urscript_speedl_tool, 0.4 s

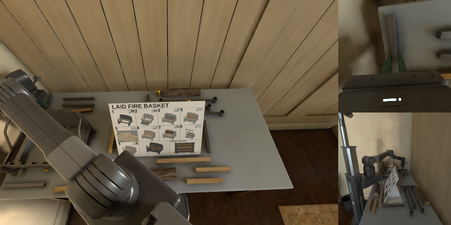R -776 787 576, -12 99 -1, 99 12 4, 15. Base. Camera 810, 0 83 55, 100 0 0

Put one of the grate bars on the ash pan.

speedl(in_tool([0.000, -0.025, -0.201, 0.00, 0.00, 0.00]), a=5)
rq_move(255)
set_base([0.000, 0.000, 0.000])
